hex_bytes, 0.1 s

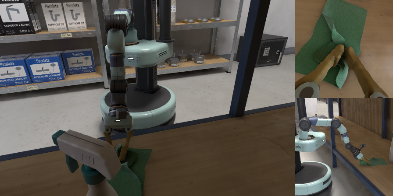R -102 396 402, 1 71 -70, -100 0 -1, 2. Camera 418, -2 45 89, 100 4 0

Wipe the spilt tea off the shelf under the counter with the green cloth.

7F688E7F77CC803835F58
